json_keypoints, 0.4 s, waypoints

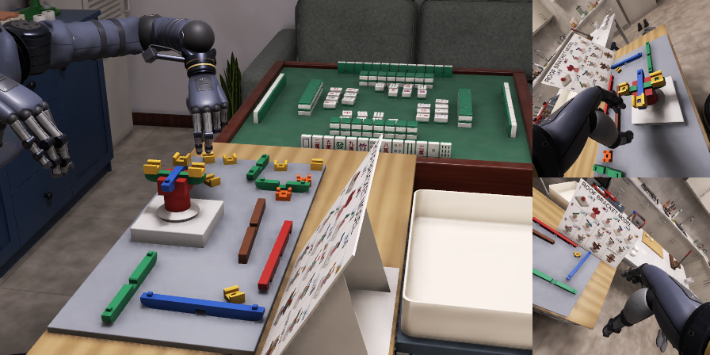R 424 -333 329, 0 0 -100, 100 0 0, 96, tips 15 -12 123, 21 106 124, 4 106 125, -13 107 122, -28 104 102. L 486 172 165, 1 -4 -100, -47 88 -4, 45, tips 15 -17 125, 24 -77 125, 6 -77 125, -10 -42 63, -22 -39 57. Camera 1033 -1199 743, -26 87 -41, 96 28 -2
{"right": {"points": [424.3, -333.5, 449.3, 366.3, -333.5, 329.3, 482.3, -333.4, 329.3], "thumb": [14.9, -12.0, 123.1], "index": [21.1, 105.6, 124.2], "middle": [3.9, 106.3, 125.3], "ring": [-12.6, 106.7, 121.6], "little": [-28.1, 104.4, 102.2]}, "left": {"points": [485.4, 176.9, 285.2, 471.1, 201.1, 164.1, 501.7, 143.9, 166.4], "thumb": [14.8, -16.8, 124.8], "index": [24.1, -76.8, 125.3], "middle": [5.8, -76.5, 125.3], "ring": [-9.8, -41.6, 63.2], "little": [-21.6, -39.0, 56.9]}}

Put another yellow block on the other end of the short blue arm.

{"right": {"points": [424.2, -333.8, 449.2, 366.2, -333.8, 329.2, 482.2, -333.8, 329.3]}, "left": {"points": [452.6, 297.6, 191.1, 429.7, 313.4, 69.9, 482.6, 275.3, 72.5], "thumb": [15.2, -16.5, 124.4], "index": [24.0, -77.3, 125.5], "middle": [5.8, -76.7, 125.4], "ring": [-9.8, -40.6, 65.4], "little": [-20.6, -39.0, 59.7]}}
